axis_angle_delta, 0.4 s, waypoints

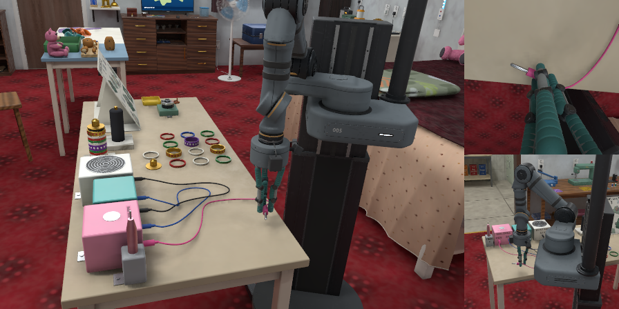R 269 -201 54, 0 1 -100, -23 -97 -1, 18. Base. Camera 1216 -186 652, -90 -11 -43, -14 99 5

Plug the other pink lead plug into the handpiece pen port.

position: 9.1 -6.3 1.0; rotation: 0.00 0.02 -1.00 27.7; gripper: 0.0
base: 0.0 0.0 0.0
